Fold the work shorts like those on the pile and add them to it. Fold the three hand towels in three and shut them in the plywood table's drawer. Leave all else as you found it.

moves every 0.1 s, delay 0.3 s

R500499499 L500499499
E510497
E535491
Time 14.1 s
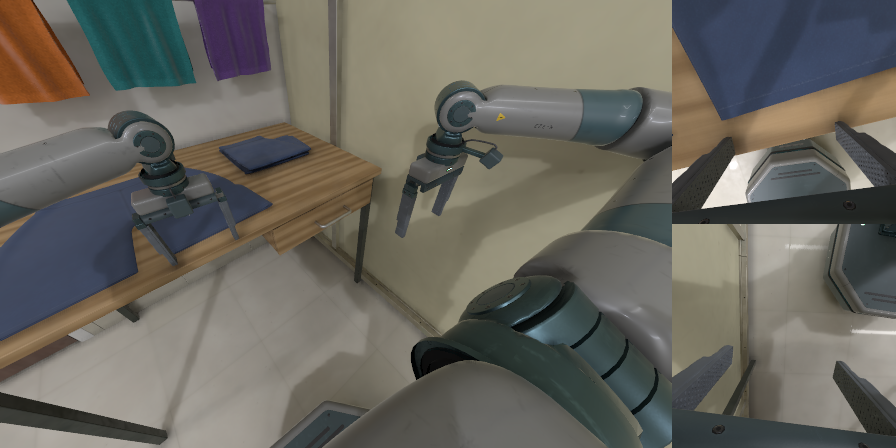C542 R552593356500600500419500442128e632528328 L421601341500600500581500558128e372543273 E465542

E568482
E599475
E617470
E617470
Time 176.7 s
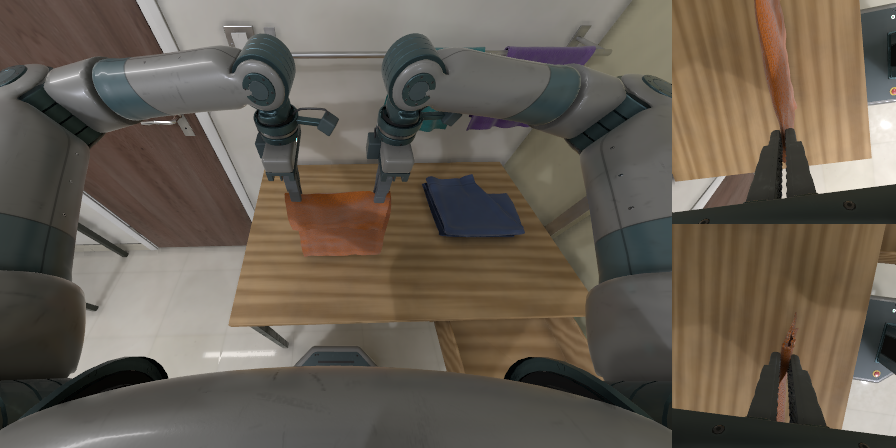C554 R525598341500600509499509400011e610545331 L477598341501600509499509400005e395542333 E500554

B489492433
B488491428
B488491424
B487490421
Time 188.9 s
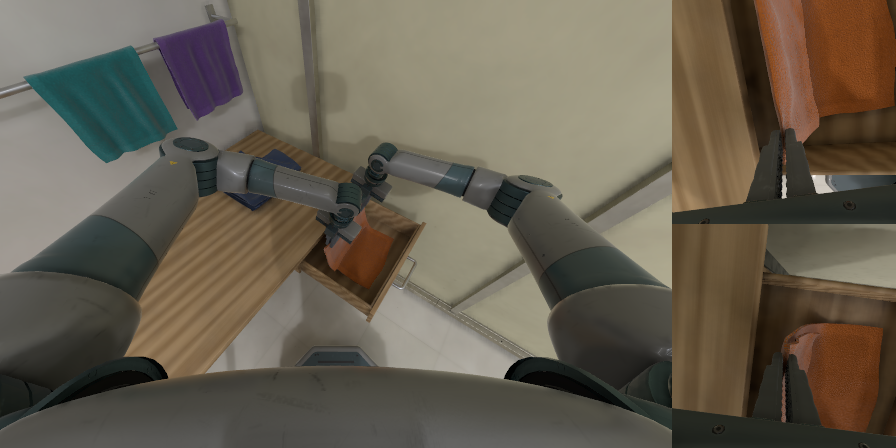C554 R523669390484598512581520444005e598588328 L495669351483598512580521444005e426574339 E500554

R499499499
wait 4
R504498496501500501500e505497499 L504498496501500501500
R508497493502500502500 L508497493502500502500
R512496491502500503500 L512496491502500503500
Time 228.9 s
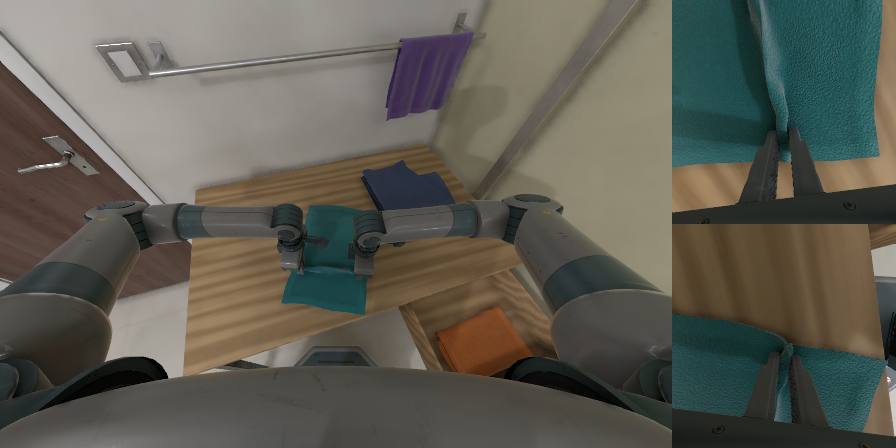C554 R519673324500600500491500400014e603596323 L471673329500600500491500400014e388596318 E500554

R500502499500500500493 L499502499500500500493
R500503499500500500494 L499503499500500500494
R500503499500500500494 L499502499500500501494
R501503499500500500495 L499502499500500501495
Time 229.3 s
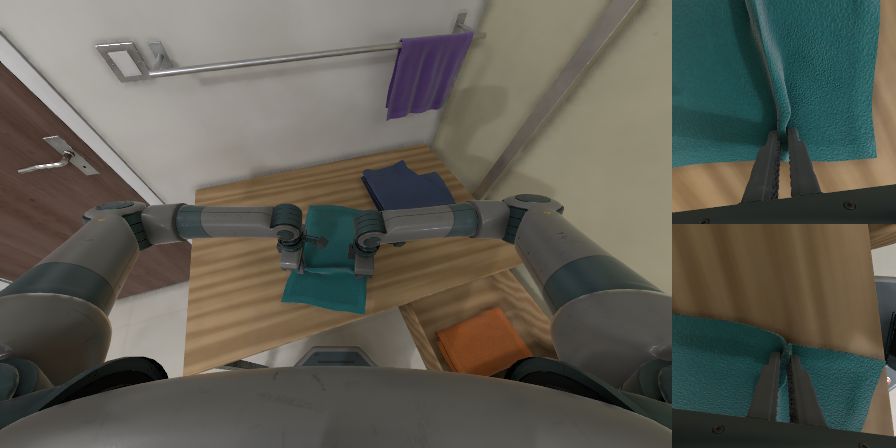C554 R519673324500600500491500400011e603596323 L471673329501600501491501400011e387596317 E500554

R501503499500500500495 L500502499499500500495
L500502499499500500495e500498501
Le500498501
hold
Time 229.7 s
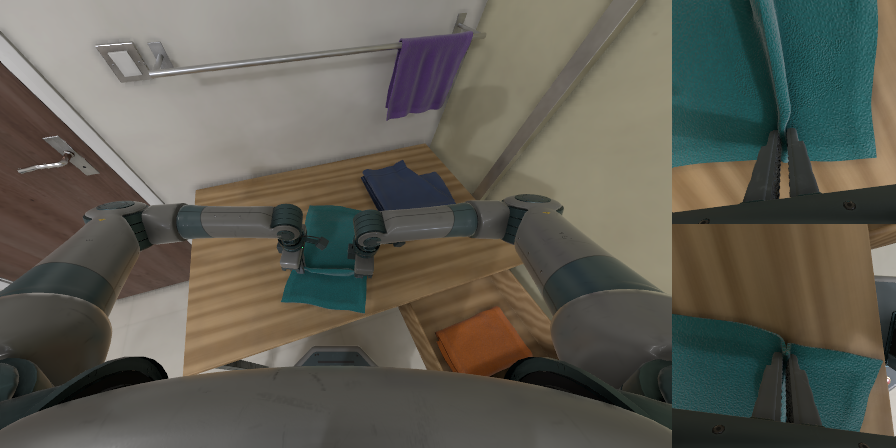C554 R519673324500600500491500400006e603596323 L471673329500600501491501400009e387596317 E500554

hold
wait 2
R501495500 L500495500
R501487501 L500487501
R501480502 L500480502
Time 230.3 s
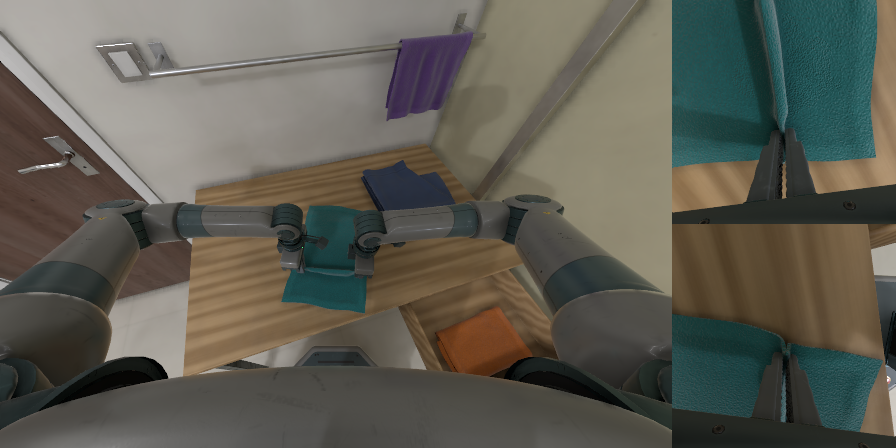C554 R519673324500600500491500400006e604596323 L471673329500600500491500400005e388595318 E500554

R501476501 L500476502
R502475501 L501475501
R502474502 L501474501
R502469504500499499500e501479510 L502469503501499500500
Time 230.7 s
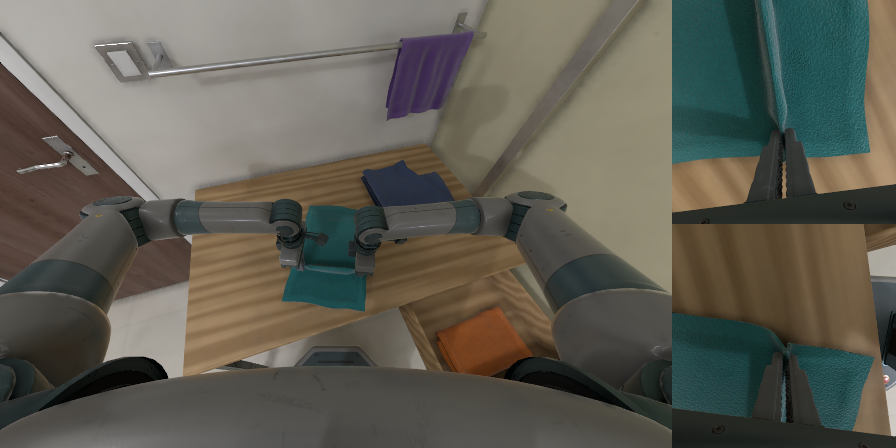C554 R519669325500600500491500400006e604594323 L471669329500600500491500400005e387594318 E500554

R502463507501498499500e500474512 L502463504
R503458508 L502459505501498500500
R503457508501498500500 L502457505501498500500
R504457508501498500500 L503456505501498500500
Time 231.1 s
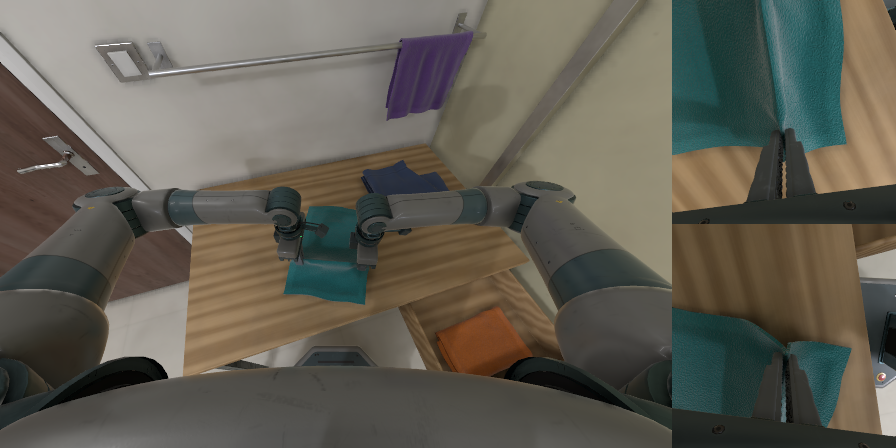C554 R520659326500600500491500400006e604589325 L472659330500600500491500400005e387589320 E500554

R504457508502498500500 L503456505502498500500
R504457508502498500500 L503456506
R503457508502498499500 L502457506502498501500
R503457508 L503458506
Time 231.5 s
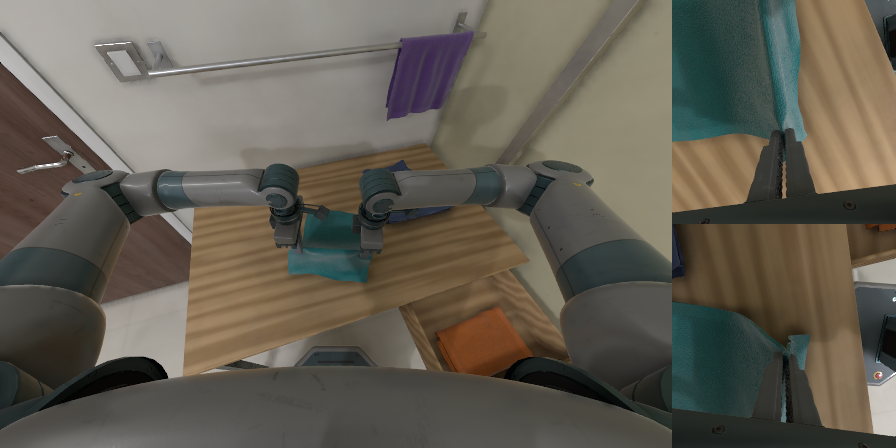C554 R521644329500600502493502400006e605579329 L472644332501600502494502400005e388582324 E500554

R503457508501498499500 L503458505501498500500e505471510
R503458509502498500500 L503458505502499500500
R504458508502498500500 L502458505502498500500
R503458508502498500500 L503458505e504460508
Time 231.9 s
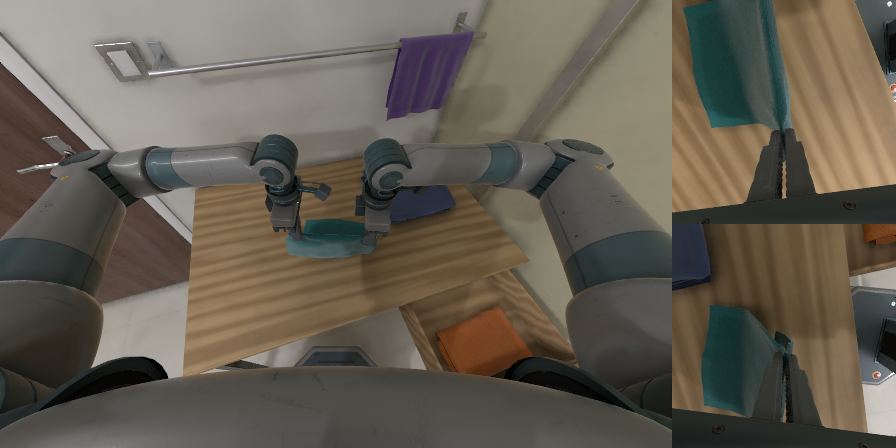C554 R522629332500600504495504400006e606570331 L473629335500600504496504400005e389573328 E500554

R503458508502498500500 L503458506502498500500e504457507
R503458508 L503458506e502458505
R503458508502498500500e503462501 L503458506502498500500e504468504
R503457508e505454498 L502457506502498500500e504467502
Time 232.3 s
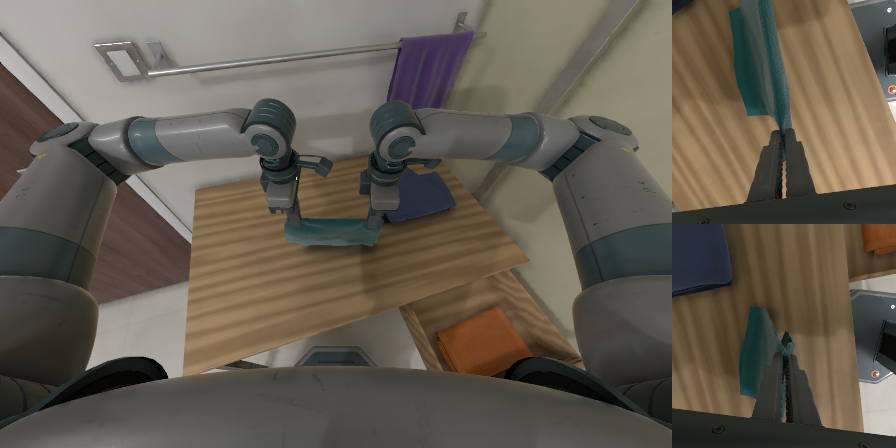C554 R523615336500600506498506400006e607560333 L474614337500600506497506400005e390562331 E500554

R503461508502498500500e503459498 L502461505e503462500
R502472505 L502472503e501466499
R501486502 L501486501e500483499
Le499494499
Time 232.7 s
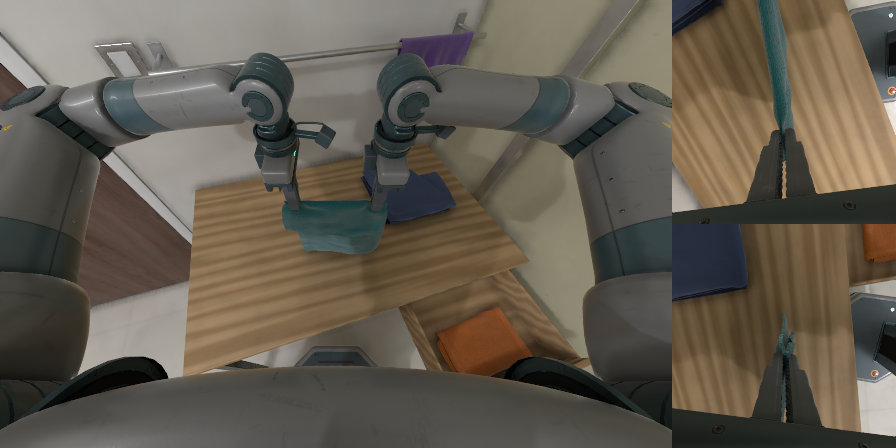C554 R524601339500600508499508400006e607548333 L475601339500600508500508400005e392549332 E500555

hold
hold
hold
B499499497
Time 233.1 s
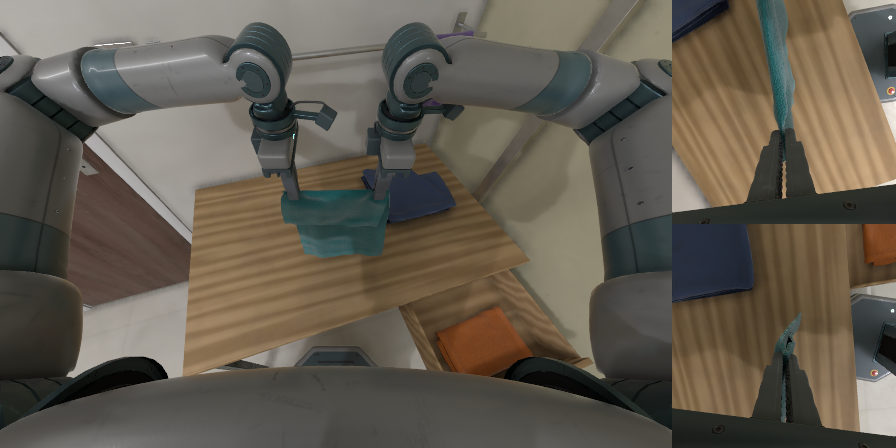C554 R524595340500600508500508400006e608540333 L476595340500600508500508400005e392539332 E500554

B497498488
B493496476
L502498498 B489493463
B485491451
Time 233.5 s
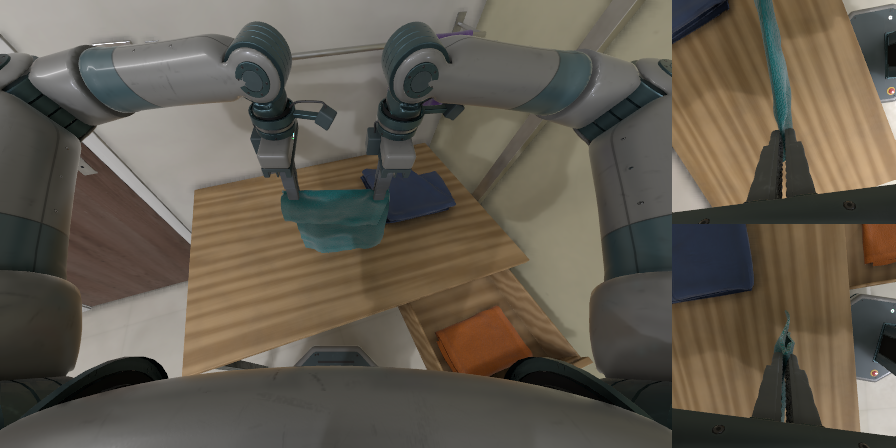C554 R524595340500600508500508400006e608540333 L476595340500600508500508400005e392539331 E500554

R504498497501500500500 B482490441
B480489433
B479487427
L499499499501500500500 B478487423
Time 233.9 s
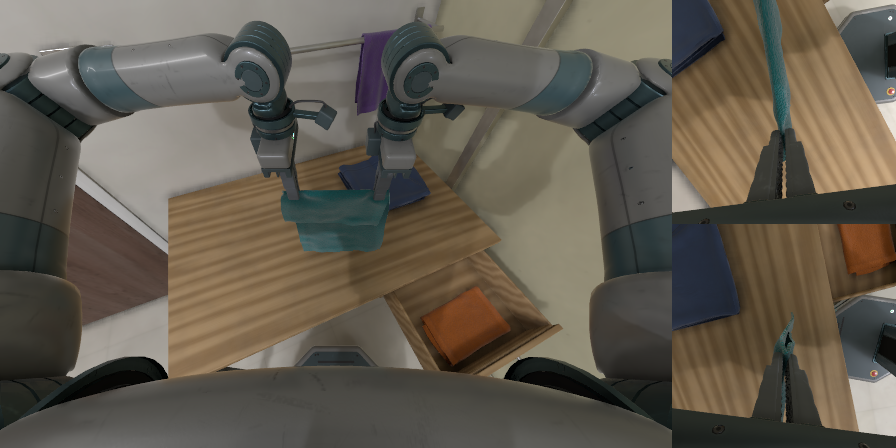C554 R524595340500600508500508400006e605540335 L476595340500600508500508400005e389539330 E500554

R500500499 B477487423
L500499498 B477488424
R499499498 B479488428
B481489434
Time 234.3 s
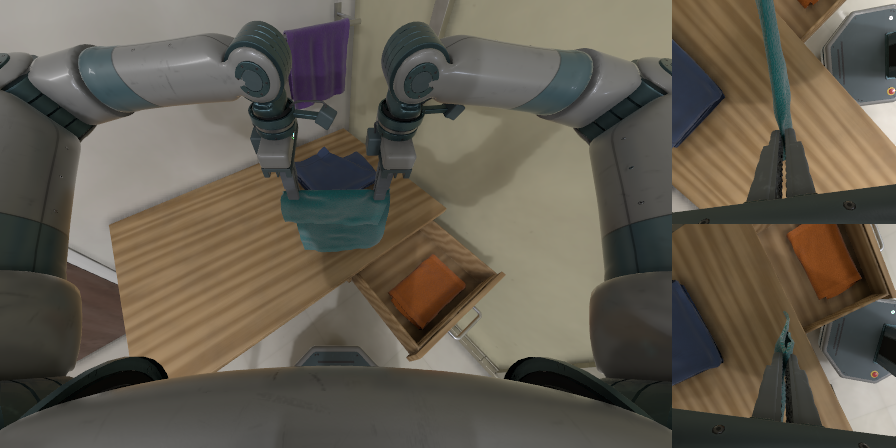C554 R524595340500600509501509400006e604540336 L476595340500600508500508400005e388539329 E500554

B483490442
B486492452
B490494464
B493496477
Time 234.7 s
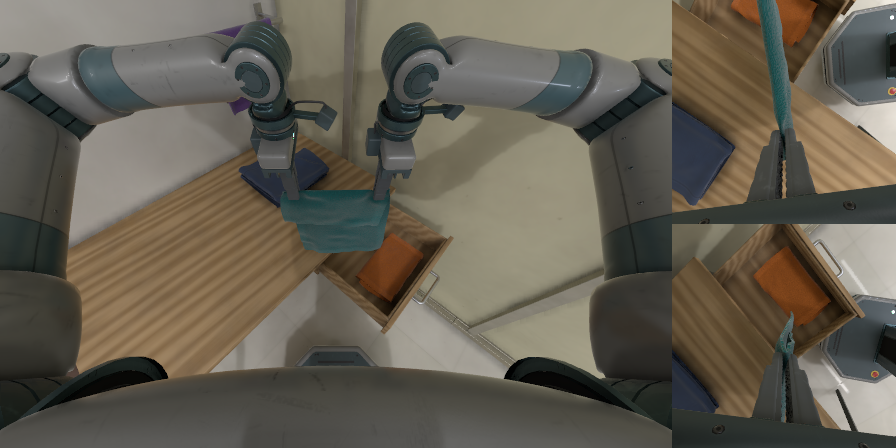C554 R524595340500600509501509400006e604540336 L476594340500600509500509400005e388539331 E500554

B497498489
hold
hold
hold
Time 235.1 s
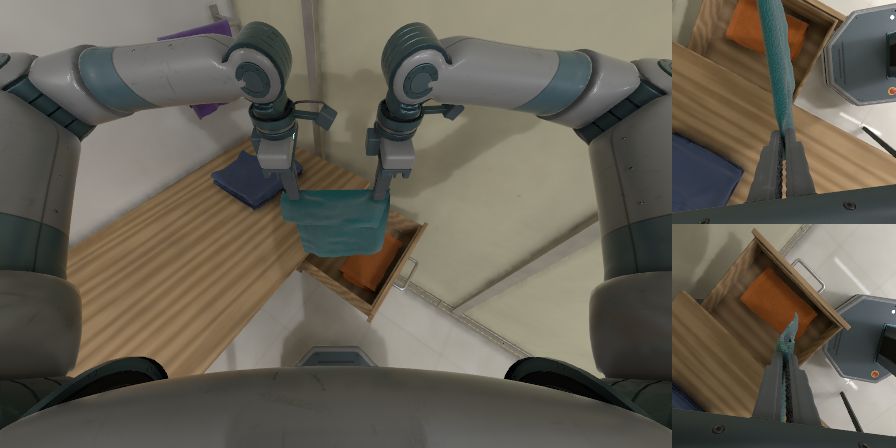C554 R524595340500600509501509400006e607540334 L475594340500600509500509400005e391539332 E500554

L500499498
hold
hold
hold
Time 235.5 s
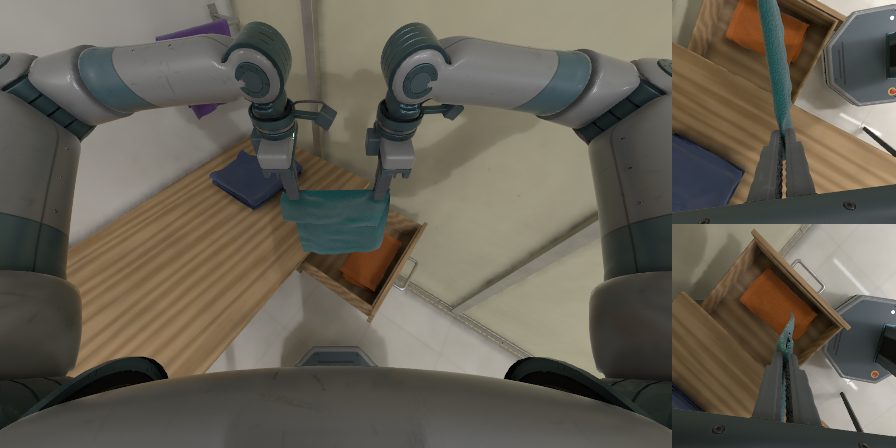C554 R524595340500600509501509400006e608540332 L476595340500600509500509400005e392539332 E500554

hold
R500499499500500500500
hold
hold
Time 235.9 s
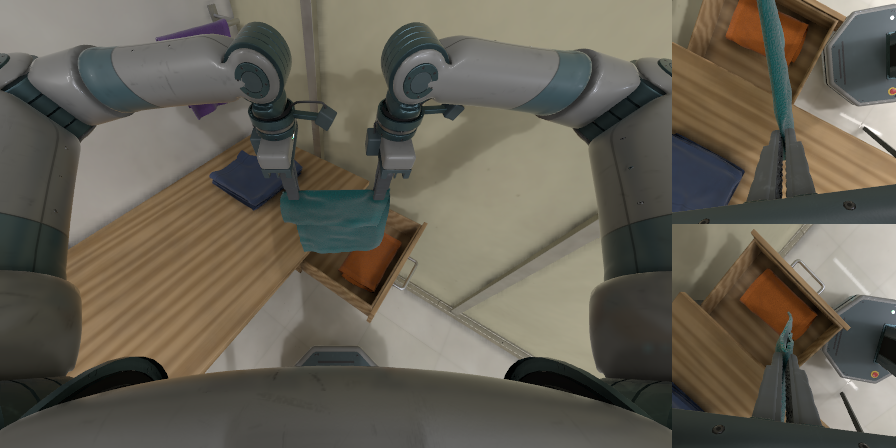C554 R524595340500600509501509400006e608540333 L476595340500600509500509400005e392539332 E500554

hold
hold
hold
hold
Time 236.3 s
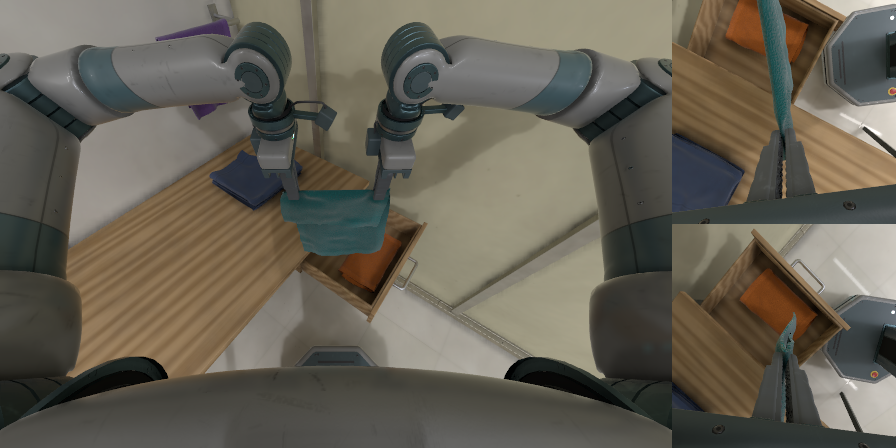C554 R524595340500600509501509400006e608540333 L476595340500600509500509400005e392539332 E500554

hold
hold
hold
hold
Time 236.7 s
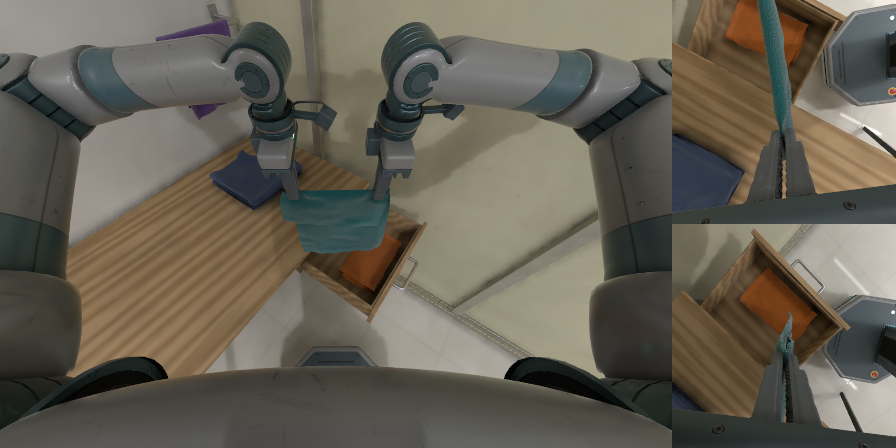C554 R524595340500600509501509400006e608540332 L476595340500600509500509400005e392539332 E500554

hold
hold
hold
hold
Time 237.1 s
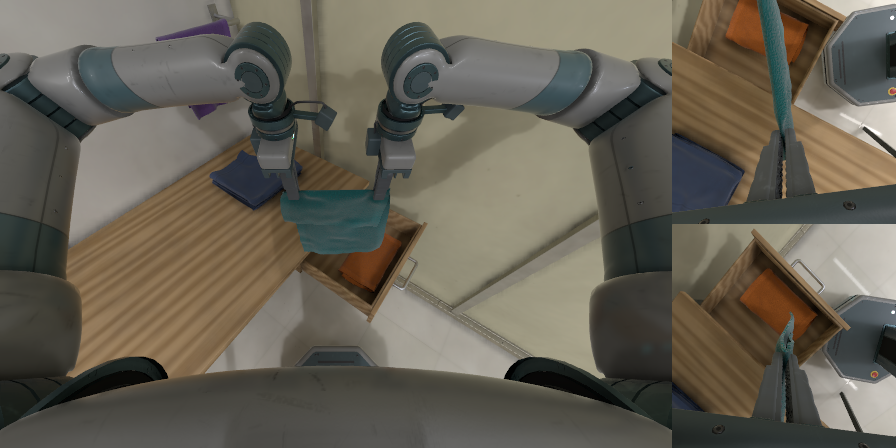C554 R524595340500600509501509400006e608540333 L476595340500600509500509400005e392539332 E500554

hold
hold
hold
hold
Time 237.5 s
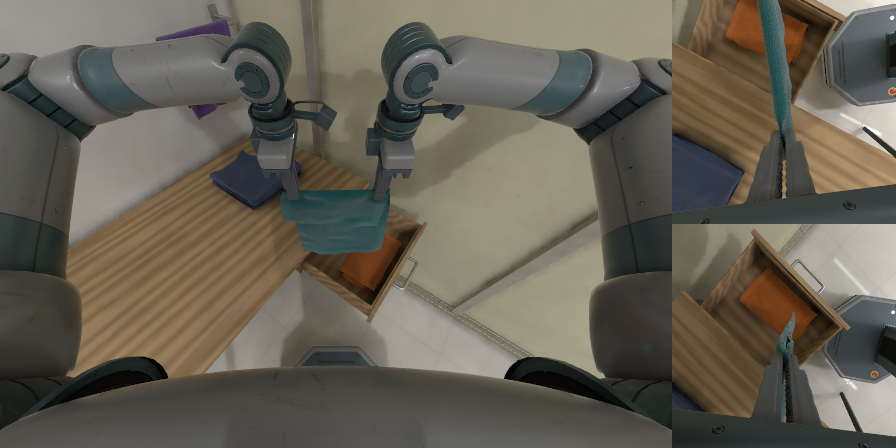C554 R524595340500600509501509400006e608540333 L476595340500600509500509400005e392539332 E500554

hold
hold
hold
hold
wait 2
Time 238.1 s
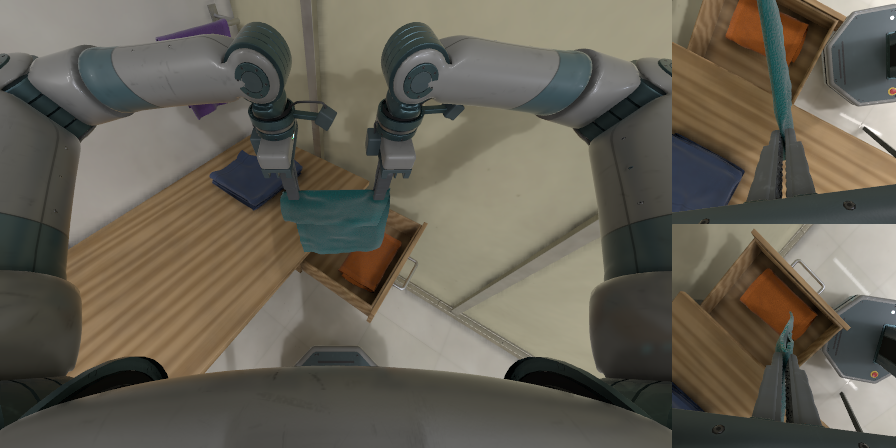C554 R524595340500600509501509400006e608540332 L476595340500600509500509400005e392539332 E500554

hold
R508500506500494500500 L511500496500494500500
R517501514499488500500 L521500494499488500500
R524501520499484500500 L530501493499484500500
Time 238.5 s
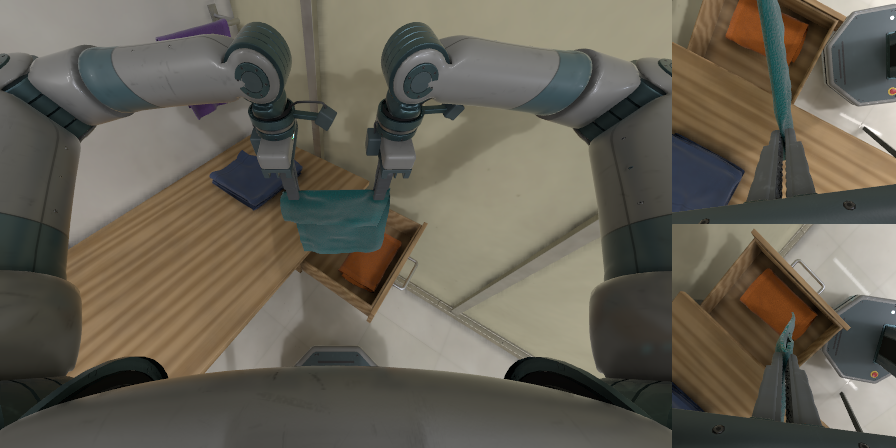C554 R524595340500600509501509400006e608540332 L476595340500600509500509400005e392539332 E500554

R527501522499483500500 L533501493499483500500
R526500522499483499500 L532501493499482500500
R524500521499483499500 L531501492498482499500
R523500521499482499500 L530501492498482499500
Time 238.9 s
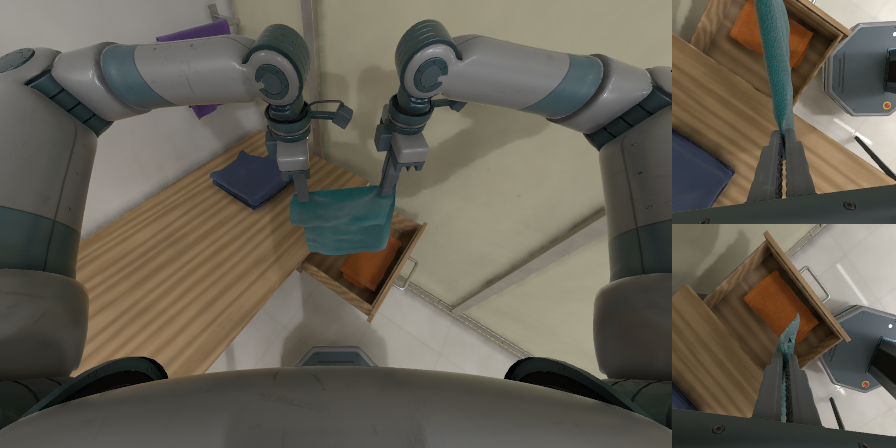C554 R530595345499600507515507401006e612542330 L483595338499600508514508401005e398538335 E500554

R523501521499482500500 L531501492498482499500
R522502519499482499500 L533502491499482499500
R521503517499482499500 L535503491499482499500
R519504515499482498500 L535504490499482498500
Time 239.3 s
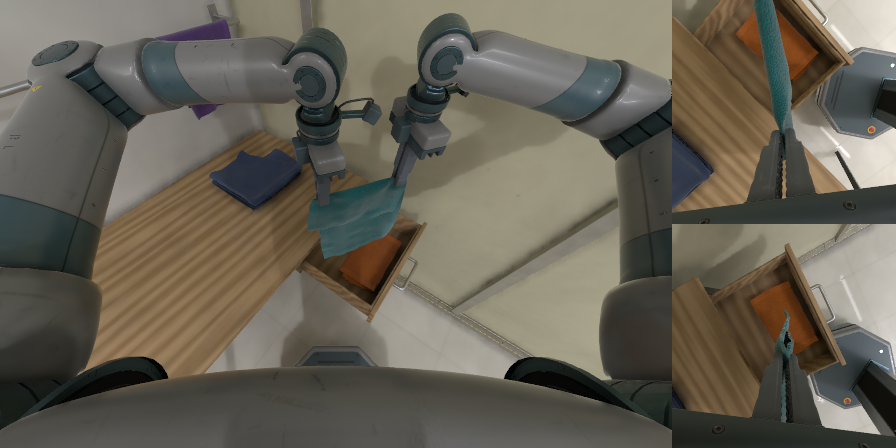C554 R538596353498600505535506406006e619544326 L494596336498600505535506406005e410537339 E500554

R518504514499482498500 L535504490498482498500
R517504514499482498500 L535505490498482498500
R517504514499481499500 L536505490498482498500
R518504514499481499500 L536504490499482498500
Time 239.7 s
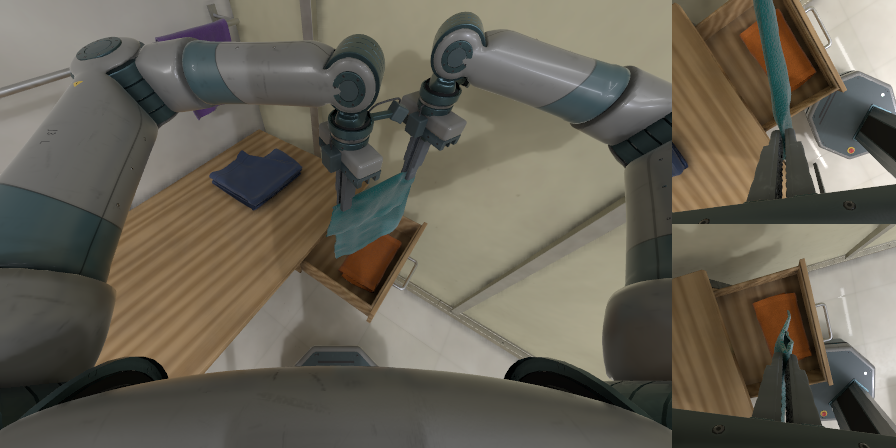C554 R545597359498600503554503416006e622546324 L506597333498600503554504416005e422537342 E500554

R517505513499482498500 L535505490499483498500
R513511508499487498500 L526511491499487499500
R508518503500492499500 L517519493500492499500
R504524500500495500500 L510524494500495499500
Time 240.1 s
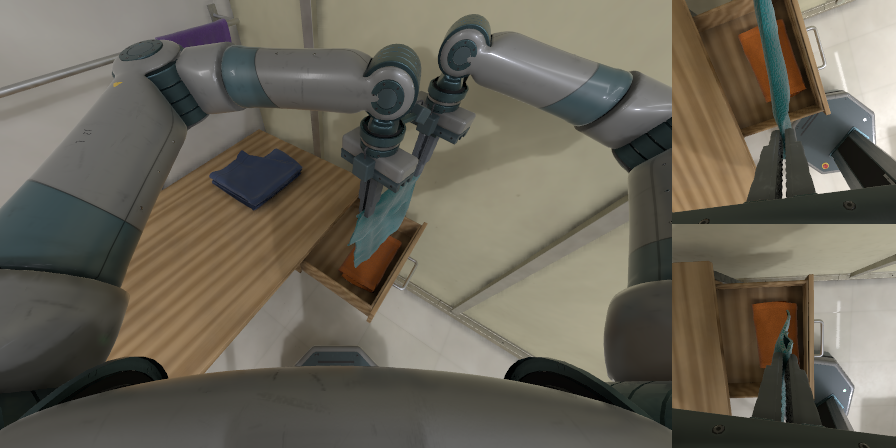C554 R552599365499600501571501430006e624547322 L519599330499600501571501430005e434538343 E500554

R503525499500496500500e505511496 L508526494500496499500
R503526499500496500500 L508526495500496500500e510513500
R504525498501496500500 L508526495500496500500e510513500
R504525498501496500500 L509525495500496500500e510514500
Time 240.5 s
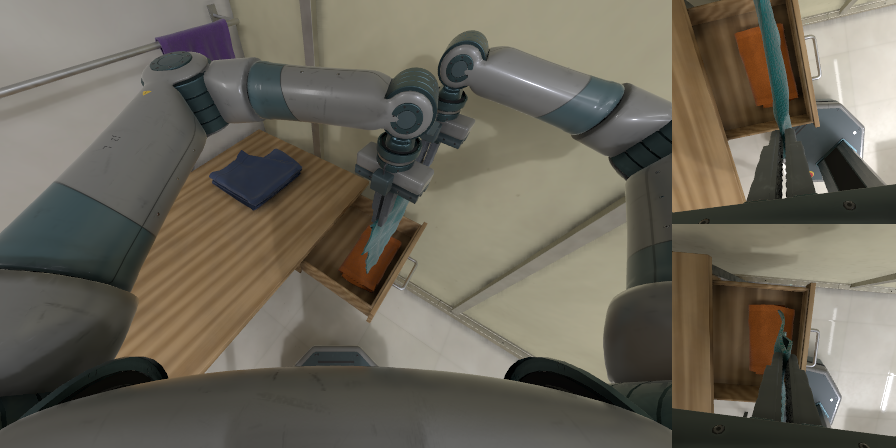C554 R555605366500600500578500437006e625550321 L525605329500600500578500437005e441541344 E500554

R504524498500496500500e501508498 L508524494e509517500
R502517498e500510499 L505517495500498499500
Re499507500
R499501499 L499501499
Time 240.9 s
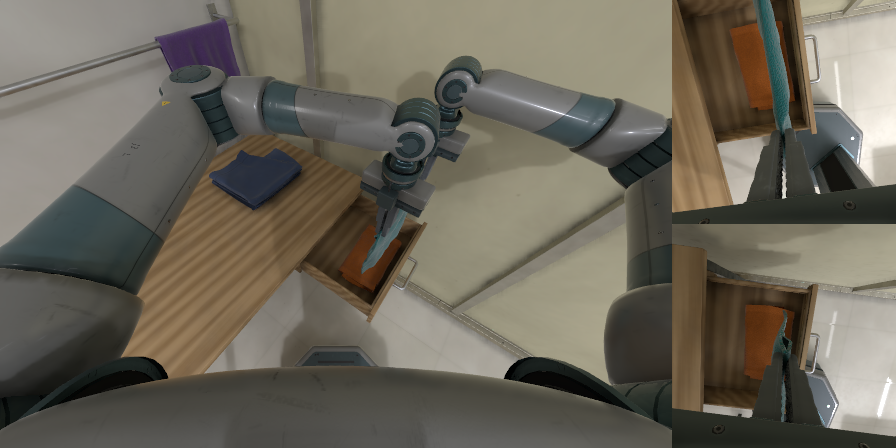C554 R557613366500600500581500441006e627553320 L528614327500600500581500441005e445546344 E500554

hold
hold
hold
hold
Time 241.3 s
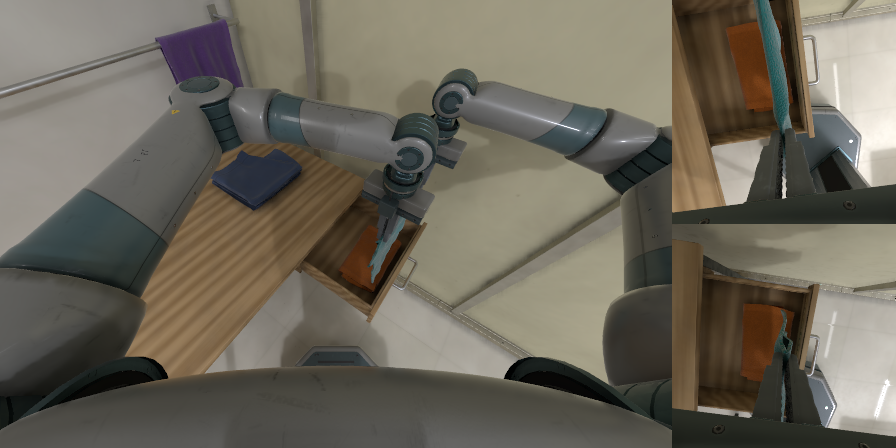C554 R557619366500600500582500442006e628556319 L530619326501600500581499442005e446549343 E500554

hold
hold
R498498499
hold
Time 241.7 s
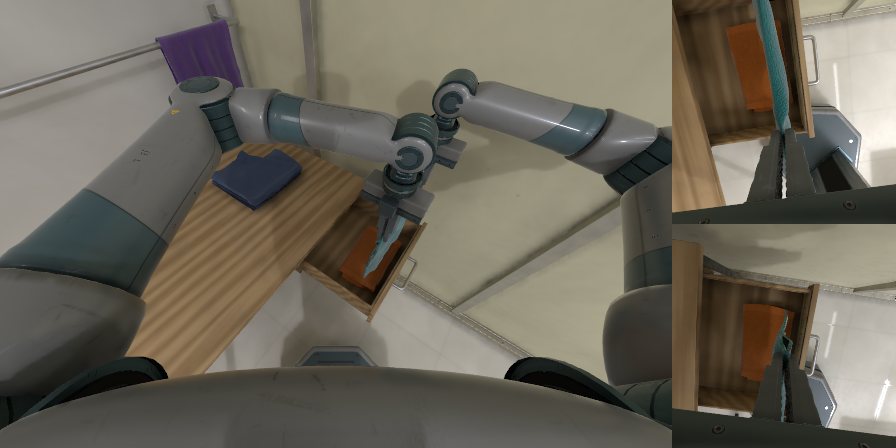C554 R557619366500600500582500442006e628556319 L530619327501600500581499442005e446550344 E500554

hold
hold
hold
L499499499500499501500
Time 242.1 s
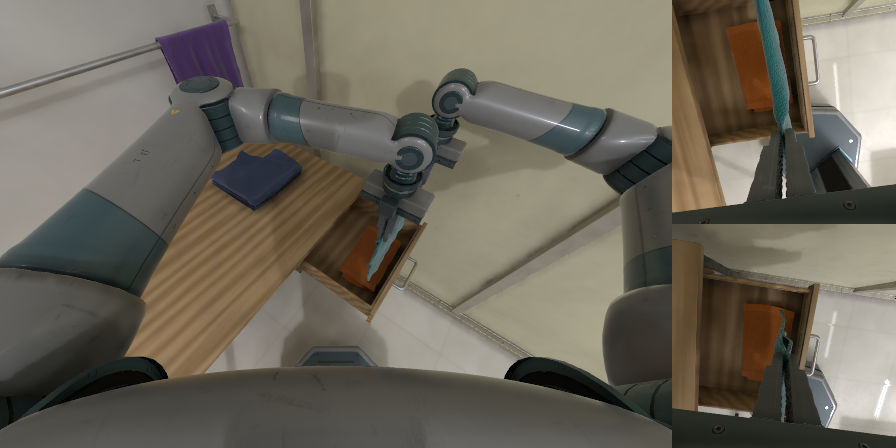C554 R557618366500600500582500442006e628556319 L530619327501600500581499442005e446550344 E500554

hold
hold
hold
hold
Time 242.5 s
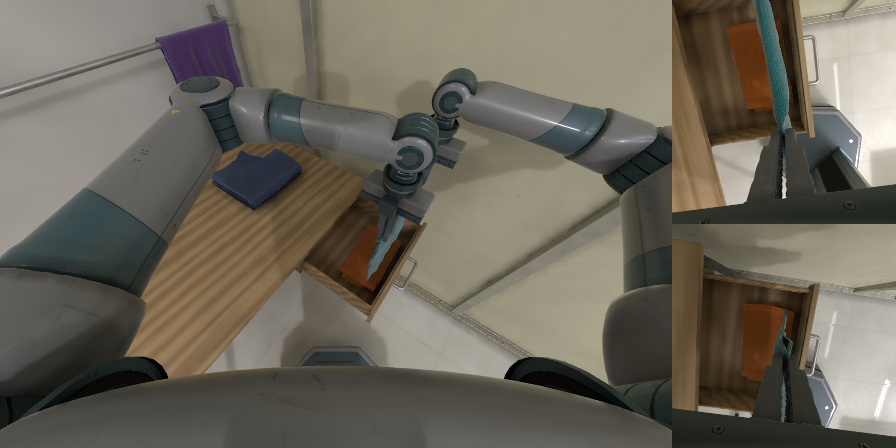C554 R557618366500600500582500442006e628556319 L530619327500600500582500442005e446549344 E500554

hold
hold
L499499498
hold
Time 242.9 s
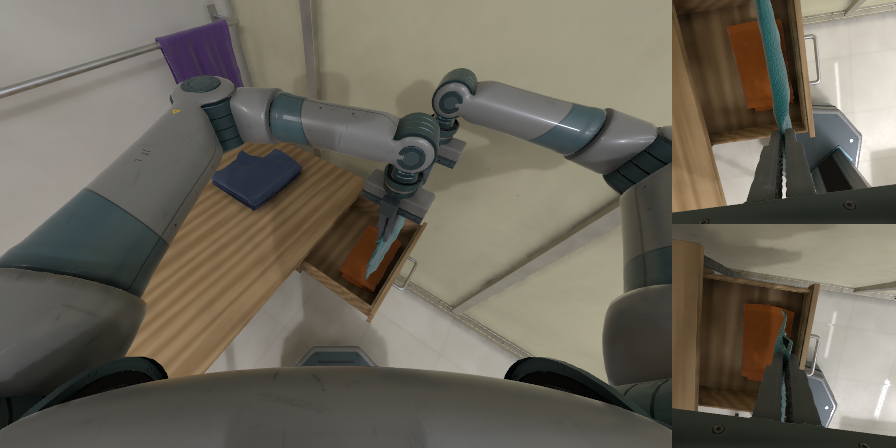C554 R557618366500600500582500442006e628556319 L530619327500600500582500442005e447549344 E500554

hold
R503505496 L502505496
R506511492 L505511492
R509516490 L508516490
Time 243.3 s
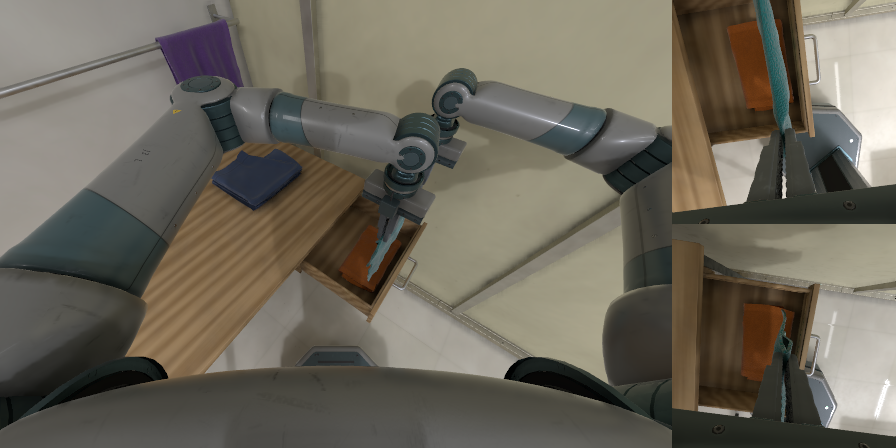C554 R557618366500600500582500442006e628556319 L530619326500600500582500442005e447549344 E500554

R509517489 L509517489
R508517489 L508518489
R507516490 L507517490
R503514494 L504514493
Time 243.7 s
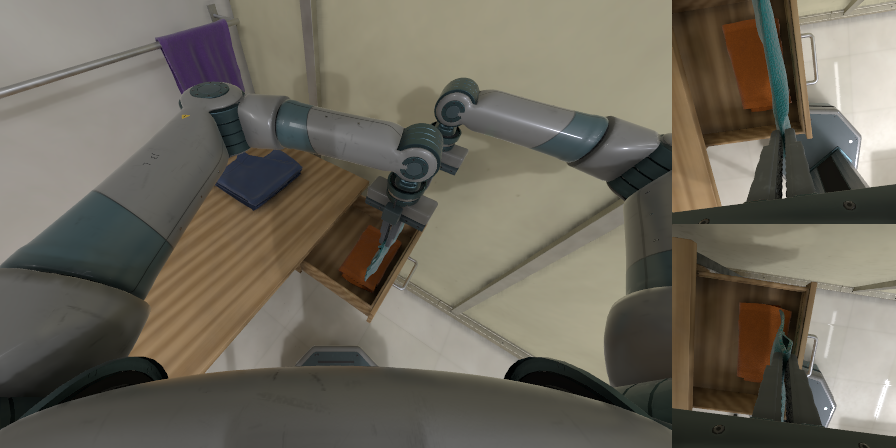C554 R559622364500600500582500442006e630558317 L532623324499600500582500442005e449551343 E500554

R500511498 L500512497
R497510501 L496510501
R495510501 L494510502
R495510502 L494509502
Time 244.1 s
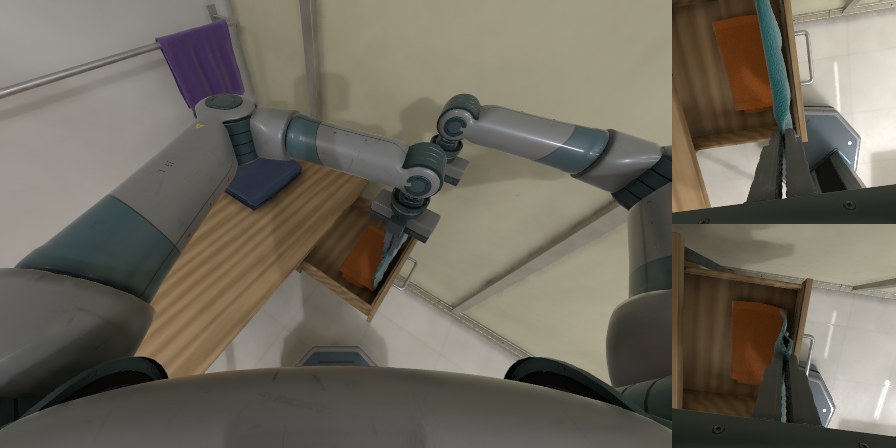C554 R562628361500600500582500442006e632561314 L534628322499600500582500442005e452556343 E500554

R494509502 L494509502
R491508505 L492508504501500500500
R487506508501500501500 L488508507
R484506510502500501500 L484507509501500501500
